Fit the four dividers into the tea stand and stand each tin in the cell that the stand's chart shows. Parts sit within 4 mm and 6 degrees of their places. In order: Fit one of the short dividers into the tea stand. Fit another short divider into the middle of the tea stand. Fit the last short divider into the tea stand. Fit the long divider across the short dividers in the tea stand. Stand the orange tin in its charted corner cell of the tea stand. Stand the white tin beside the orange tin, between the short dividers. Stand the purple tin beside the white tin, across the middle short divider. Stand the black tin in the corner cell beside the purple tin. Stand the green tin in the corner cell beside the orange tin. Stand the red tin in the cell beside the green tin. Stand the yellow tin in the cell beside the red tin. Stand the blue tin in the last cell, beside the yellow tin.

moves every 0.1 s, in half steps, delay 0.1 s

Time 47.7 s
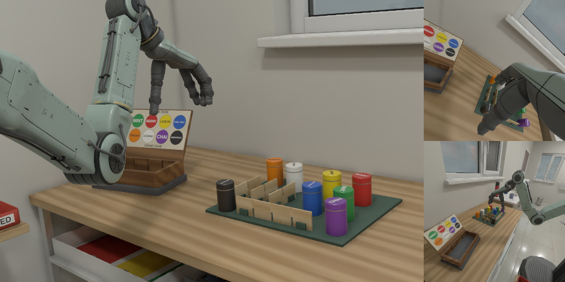C513 R475550558500600500575500566115t519487648i527625649m505626650r484626645e439561485

hold
B503500504
B511500513
B522500525
R501504506 B533501537
B541502548
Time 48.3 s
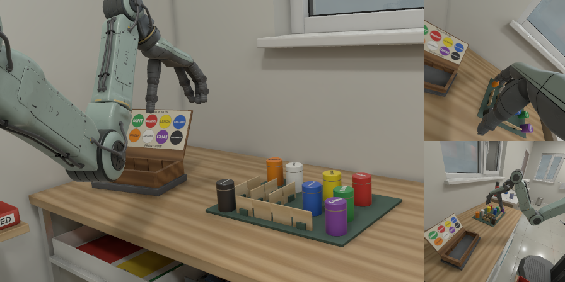C513 R471549566500600501572499570115t519487648i527625649m505626650r484626645e439561490

B546502554
B550503556
R497498500 B551503558
R499500502 B549503555
B545502550
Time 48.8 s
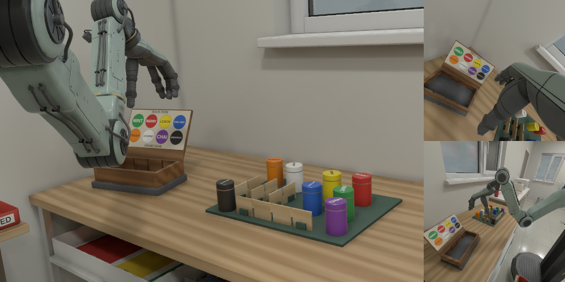C513 R451550597500600500555500583115t519487648i527625649m505626650r484626645e436561515

B539502543
B530501534
B520501522
R501496496 B509500510
R504496495
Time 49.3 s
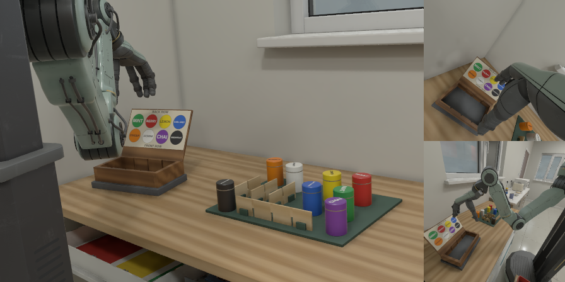C513 R436550615500600500544500590115t519487648i527625649m505626650r484626645e431561533

hold
hold
hold
hold
hold
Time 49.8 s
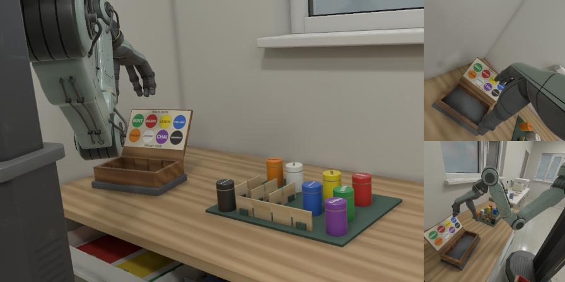C513 R436550614500600500544500590115t519487648i527625649m505626650r484626645e431561533

hold
hold
Ri501500500r500494501
Ri502500500m501500500r500468498
Ri503500500m502500500r501430472
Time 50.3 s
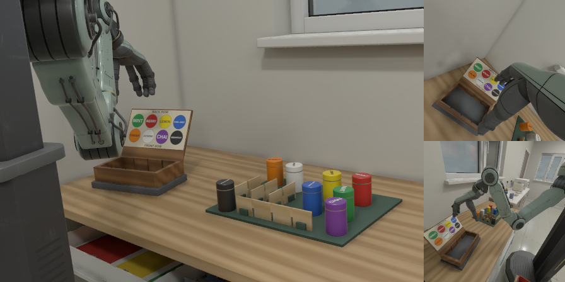C513 R436550614500600500544500590115t519487648i528625649m505626650r484623646e431561533

Rm503500500r502431442
Rr505461442
Rr503490465
Rr500498489
Rr500499494
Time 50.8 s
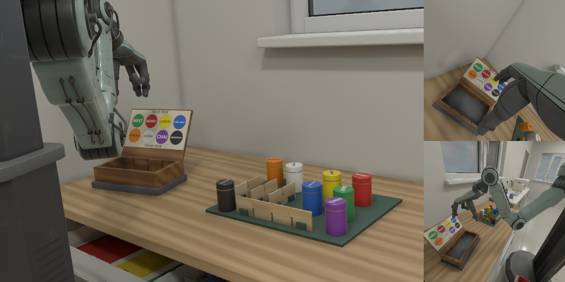C513 R436550614500600500544500590115t519487647i530625649m508626650r487549585e431561533

R500498500
R500488500e500488500
R500474500e500474500
R500462500e500462500
R501452498e500456503
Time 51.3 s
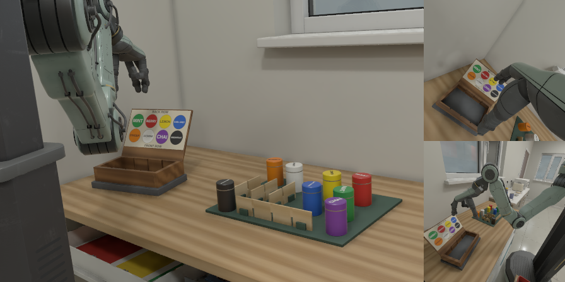C513 R436546615500600500544500590115t519487647i530625649m508626650r486548580e431558534

R501448498e499454504
R500456500e500458503
R500462500e500462500
R500462500e500462500
R500462500e500462500
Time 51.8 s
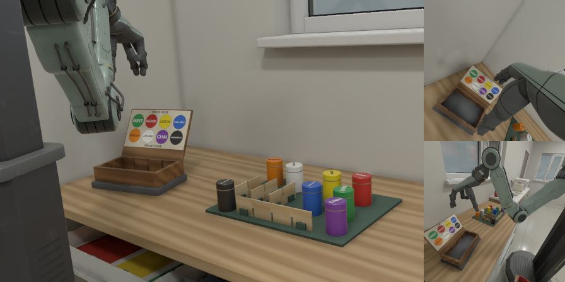C513 R436533614500600500544500590115t519487647i530625649m508626650r486548580e431546534

R500464500e500464497
R500462500e500462497
R500460500e501460498
R500464500e500462497
R500474500e500470493
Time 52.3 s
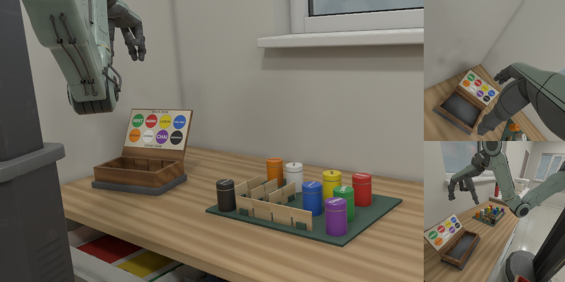C513 R436522615500600500544500590115t519487647i530625649m508626650r486548580e431535534

R500488500
hold
hold
R500496500
hold
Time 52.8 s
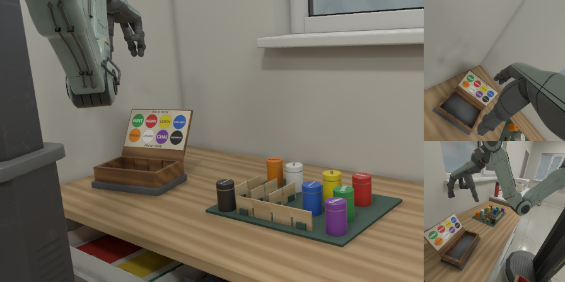C513 R436520615500600500544500590115t519487647i530625649m508626650r486548580e431531533

R501500498t500501500i500497501m500499500
R513510492504496498500t500504501i500493501m500496500
R529522482506488495500t500507501i500490501m500492500
R550540467510480493500t500510501i500489500m500490500
R570554458516474489500t500511500i500490499m500489500
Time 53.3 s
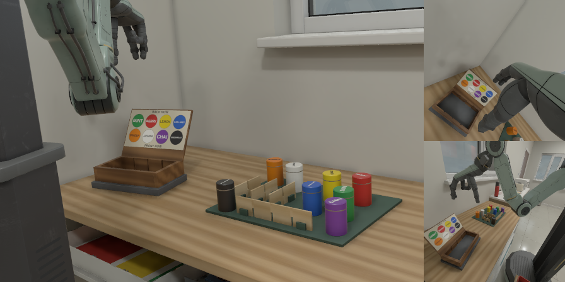C513 R440523612503600504538495593106t520492649i530616650m508620650r486548580e433535530

R579560452517472488500t500511500i500490500m500489500
R579562452515470486500t500511500i501490500m500489500
R578564454511468486500t500511500i501490500m500489500
R578564454507466488500t500511500i500489500m500489500
R579564455502466487500t500511500i500489500m500489500
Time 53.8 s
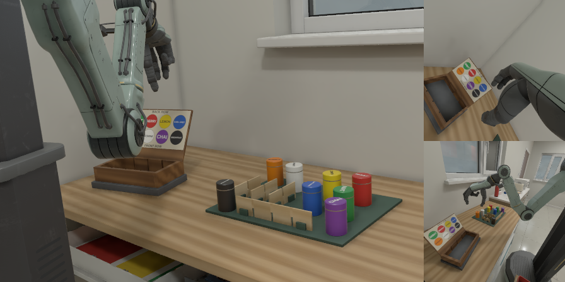C513 R460538601511598518511480597076t520508649i531601650m508604650r486548580e446554507

R579564455500466487500t500510500i500489500m500489500
R579564455498466489500t500510500i500489500m500489500
R579564455498466489500t500509500i500489500m500489500
R579564455497466488500t500509500i500489500m500489500
R579564455497466488500t500510500i500494500m500489500
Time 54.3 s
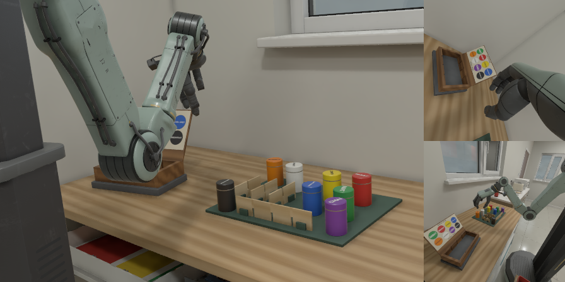C513 R484558587516596524473481594040t520525649i531582650m508585650r486548580e455562489

R577566458496464489500t500510500i500494500m500495500
R576570460492464491500t500509500m500495500
R572574462488466493500t500504500m500497500
R567578465484468495500t500500499i500498500m500498500
R556580472482470497500t500505499i499497499m500496499r500500498
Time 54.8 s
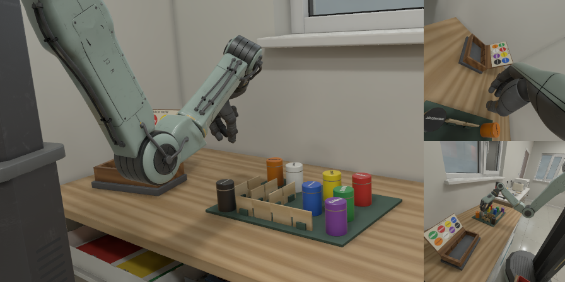C513 R505578576515596523442490581020t520536649i531575650m508576650r486548580e464561484

R546580479483472500500t500502500i500500499m500499500r500500499
R527568488486478499500i500501500
R513552492488484499500r500500501
R504534498
R500520500498498499500
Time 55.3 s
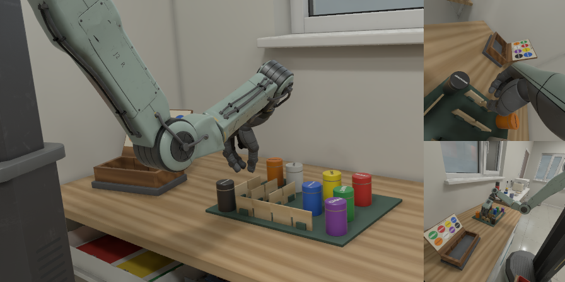C513 R514596571511598513426500567017t520538649i531575650m508574650r486548579e473557488

R500510500
hold
R500500500
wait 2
R500516497
R500530497t500502500i500498500m500498500
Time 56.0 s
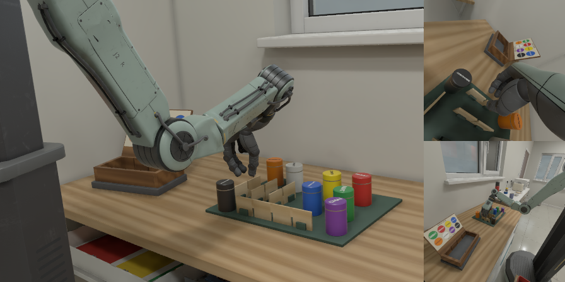C513 R514598571512598513426500567017t520538649i531575650m508574650r486548580e473557488

R501536498t500505500i500495500m500495500
R500532500i500495500m500495500
R500526500t500505500i500494500m500495500
R500516500t500505500i500494500m500495500
R500506500i500494500m500495500
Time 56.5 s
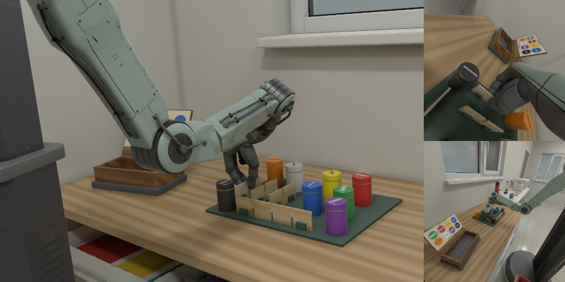C513 R514607571512598513426500567007t520543649i531570650m508569650r486548580e472558487

Rt499505500i500494500m500495500
Rt500503499i499497499m500498499
Rt501511496i498495497m500496497r500500497
R500500500t502519492i498492495m499493495r500500496
R500490500t502520492i498490496m499492495
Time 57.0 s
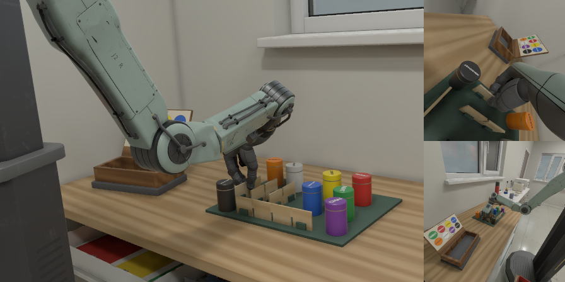C513 R513608571512598513426500567000t520546649i531565650m508565650r486548579e472558487

R500478500m499491496r500500496
R500458500
R500444500r500500497
R500448500r500501497
R500462500
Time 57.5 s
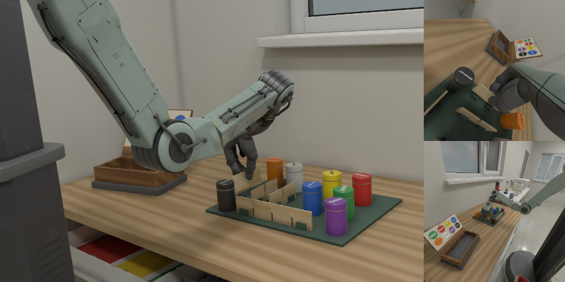C513 R514599571512598513426500567000t520548648i531565650m508565650r486548573e472557488

R500480500r500501497
R500494500
Rr500501497
hold
R499496502
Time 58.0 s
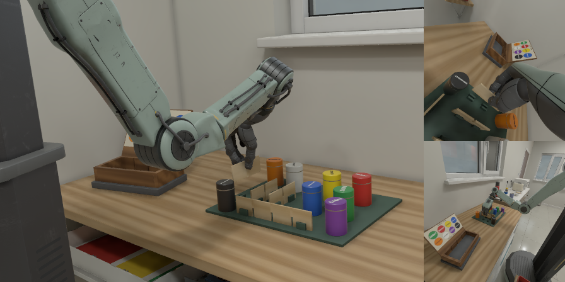C513 R514594571512598513426500567000t520548648i531565650m508565650r486550569e473557488

R494480505r500502499
R483464510500498500500
R457462527500496503500
R432468544500494503500
R416482554502494501500
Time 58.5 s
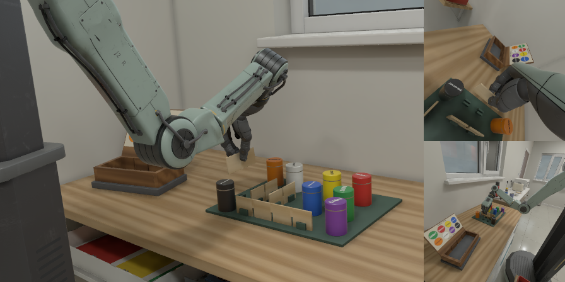C513 R509588574511598513425499566000t520548648i531565650m508565650r486552567e472556490

R412494556502494501500
R409500557500494503500
R411500558503494502500
R412500556503492502500
R411500555503494502500
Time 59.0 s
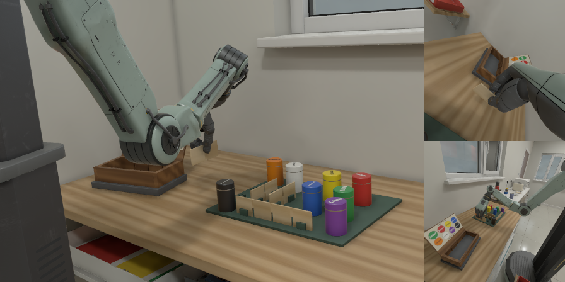C513 R485585589509598515421498561000t520548648i531565650m508565650r486552567e464556497

R409500557503494502500
R409500557502494504500
R411500558502494504500
R412500556503494502500
R411500555503494502500
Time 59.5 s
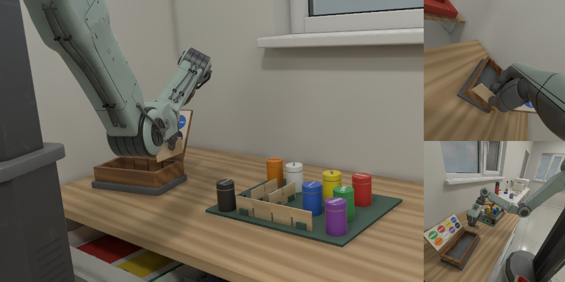C513 R460585605506599516417496556000t520548648i531565650m508565650r486552567e456553506

R411498558503494502500t503518494i497489496
R411500558502494501500
R412500556503492502500
R420502550503494502500
R433506542503496502500
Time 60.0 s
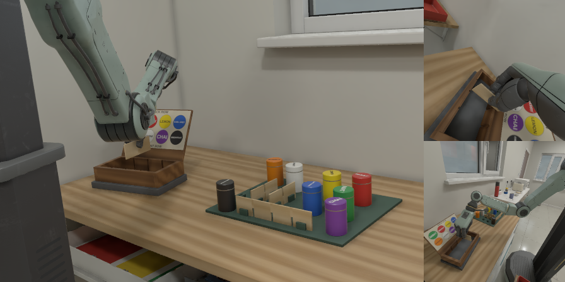C513 R435586621504598517414494551000t520547648i530565650m508565650r486552567e448547517

R455514529502496501500
R474520518
R491520508
R499514502
R500508500502500501500
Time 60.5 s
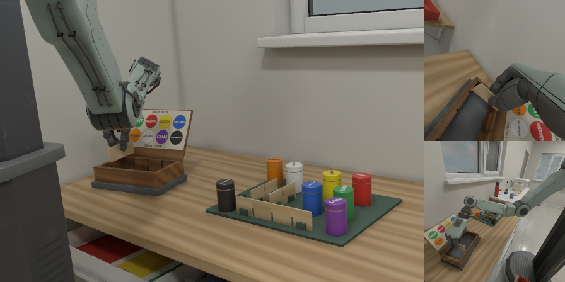C513 R423590629503598518413494548000t520547648i530565650m508565650r486552567e443543523

hold
hold
hold
hold
R503504500501498498500
R503510500
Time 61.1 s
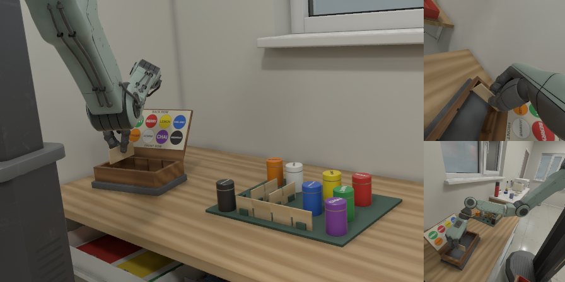C513 R423591629502598519413493548000t520547648i530565650m508565650r486552567e443543522

R500512500
R500508500
R500506500
R500506500
R500508500
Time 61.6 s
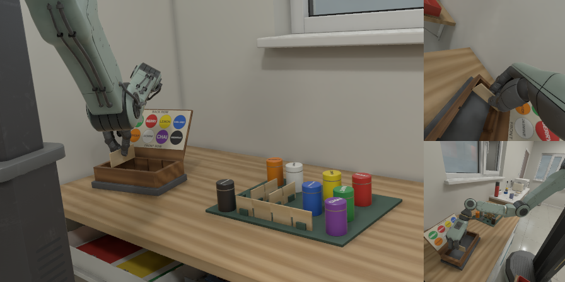C513 R423593629503598519412493548000t520547648i530565650m508565650r486552567e444543522

R500508500
R500506500
hold
hold
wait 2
R500508500
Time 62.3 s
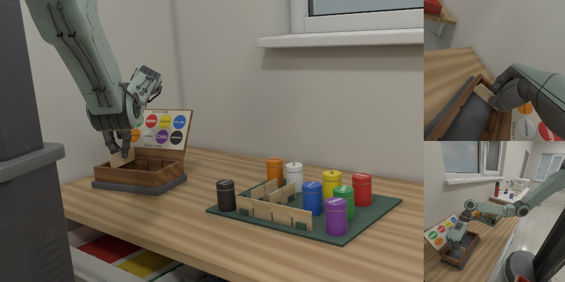C513 R423595629503598519412493548000t520547648i530565650m508565650r486552567e444543522

R500520500
R500528500
R500530500
R500528500
R501524498
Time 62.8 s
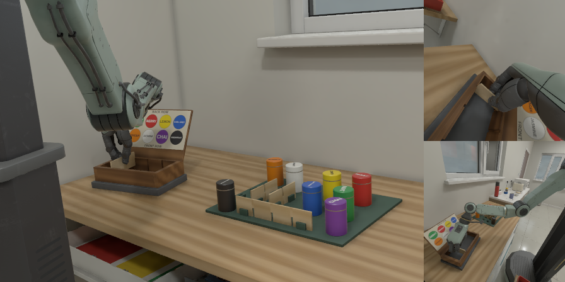C513 R423600629503598519412493548000t520547648i530565650m508565650r486552567e444543522

R500516500
R500510500
hold
hold
hold
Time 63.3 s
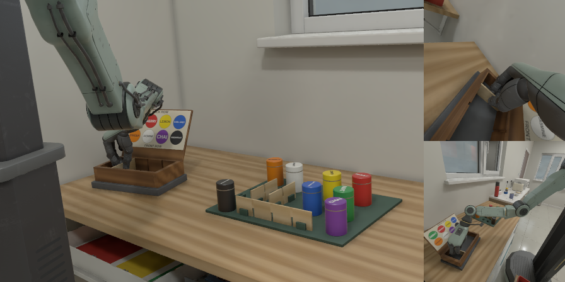C513 R423604629503598519412493548000t519547648i530565650m508565650r486552567e444543523

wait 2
Rt502509497i499494498m500496498
R500498500t501500500i500499500m500499500
Rt500499500i500501500m500501500
hold
Rt500500499i500501500m500501500
R500494500t500499500i500501500m500501500
R500480500t500495500i500506500m500505500r500500501
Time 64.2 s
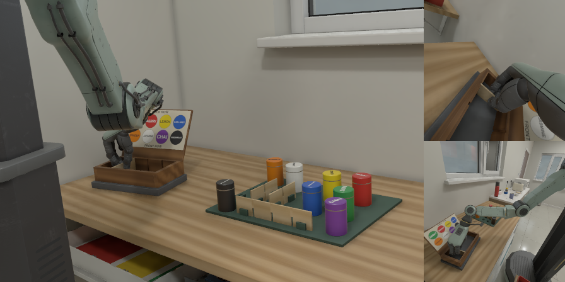C513 R423604629503598519412493548002t520545649i530567651m508566650r486552567e444543522

R504462498t500498500i500502499m500502499r500498503
R517444488500502500500t500496500i500504500m500504500r500498505
R537436475500504500500t500495500i500505500m500505500r500499506
R561458459498504499500t500496500r500499507
R580484448498506499500r500499506
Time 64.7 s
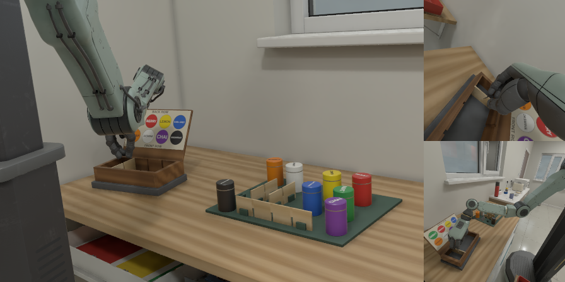C513 R427593626503598520413493549012t519540649i530572650m508571650r486550572e445545519

R588498441497506500500t500499500r500498505
R588502441496506499500
R589502442497506498500
R589502442497506498500r500500501
R589502442
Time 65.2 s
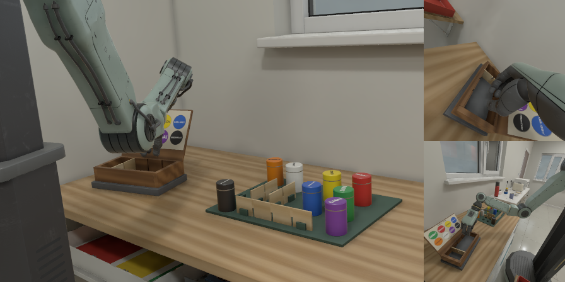C513 R450590611505598518416494554018t519538649i530575650m508575650r486548579e453553507

R588502441498504499500
R589502442497506498500
R589502442497506498500
R589500442497506498500
R588502441497506498500
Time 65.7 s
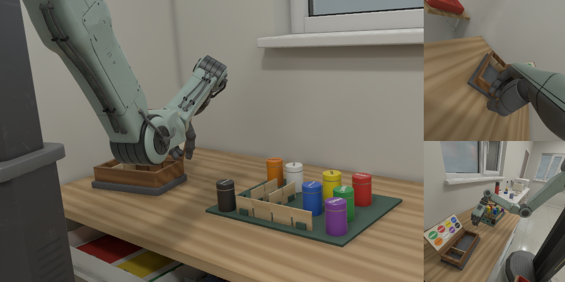C513 R474590595507598517418496558018t519538649i530575650m508575650r486548580e460557498

R588502441498506499500
R588502441498506499500
R588500444497506498500
R588500444497506498500
R588502444497506498500
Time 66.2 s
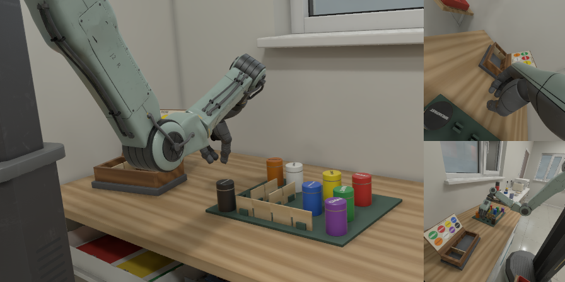C513 R499591578509598515422498562018t519538649i530575650m508575650r486548580e468558491

R585504444497506498500
R577512448
R565522457498504499500
R543528473498504499500
R524530485
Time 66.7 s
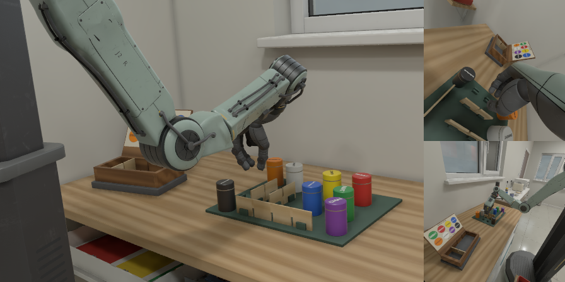C513 R521593564511598514425499566018t519538649i530575650m508575650r486548580e477556486

R509524494498502499500
R501518498
hold
hold
hold
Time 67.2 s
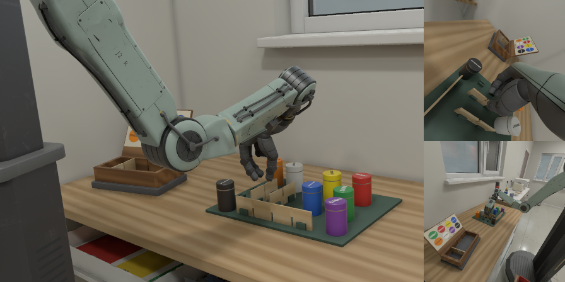C513 R524599562511599513426500567018t519538649i530575650m508575650r486548580e477556485

hold
hold
R500514500
R500528500t500501500i500497500m500498500
R498532499t500505500i500494500m500495500
R500530500i500494500
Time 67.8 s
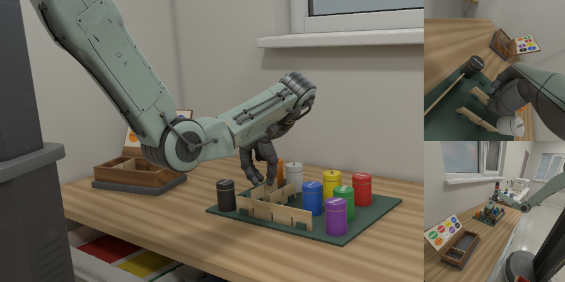C513 R524603562511599513426500567016t519538649i530574650m508574650r486548580e477556485

R500524500t500504500i500494499m500495500
R500514500t500504500i500494499m500495500
R500506500t500504500i500494500m500495500
Rt500504500m500495500
Rt500501500i500500499m500499500
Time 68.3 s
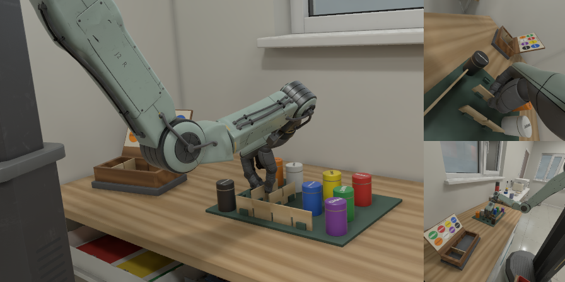C513 R524608562511599513426500567002t519544649i531565650m508566650r486548580e476557484

Rt501507497i499497498m499497498r500500499
Rt502515494i498493496m499494496r500500496
R500490500t502520492i498491496m499491495
R498478499t502518494r500500496
R500458500t502517494r500500497
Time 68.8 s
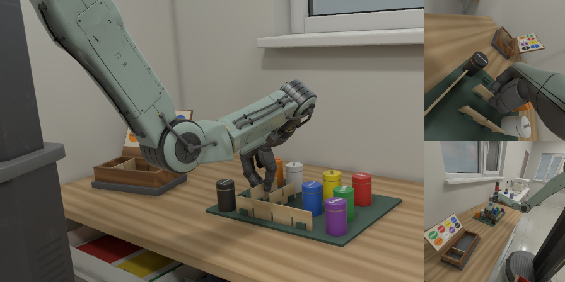C513 R524606562511599513426500567000t519547648i530564649m508565649r486548576e476557484

R500446500r500500497
R500448500i498491497r500501497
R500460500r500501497
R500478500500500500500
Rr500501497
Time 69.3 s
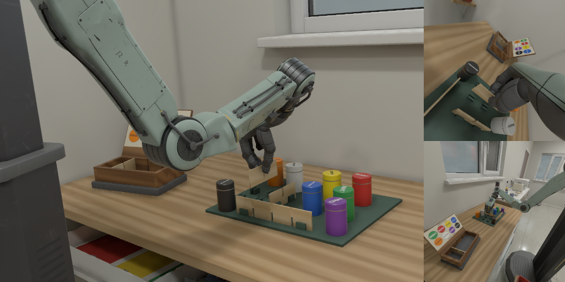C513 R524594561512598513426500567000t519547648i530565650m508564649r486549571e478556485

R500500500
hold
R499496502r500501498
R494480505500498500500
R484464511
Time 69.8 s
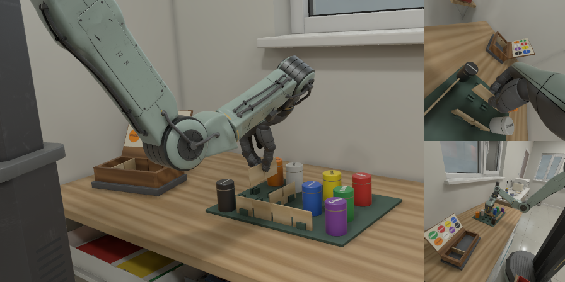C513 R523593562511598513426500567000t519547648i530565650m508564649r486551568e478556485

R458462529500496500500
R432468546499494502500
R415482556499494502500
R412494559502494501500
R411500558502494501500
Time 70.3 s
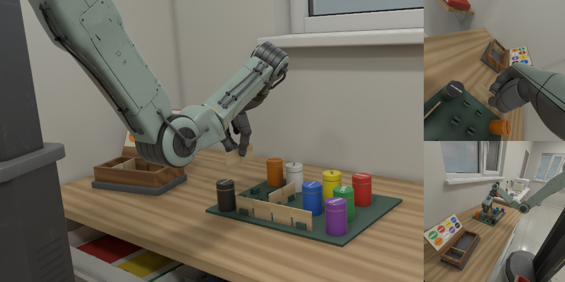C513 R507585573511599513423500564000t519547648i530565650m508564649r486551567e474556490

R412500559500494503500
R412500559500492503500
R411500561502494501500
R411500561502494501500
R412500559502494501500
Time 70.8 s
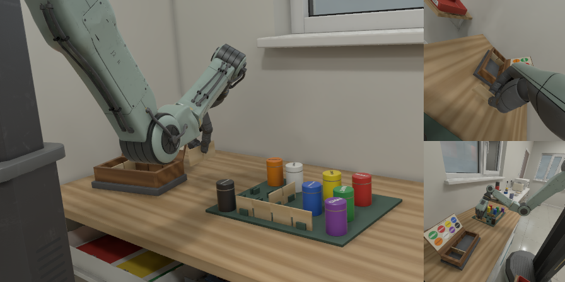C513 R483585589509599513419499559000t519547648i530565650m508564649r486551567e465556497

R412500559502494501500
R412500559500494503500
R412498559502494504500
R412500559503494502500
R412500559502492501500
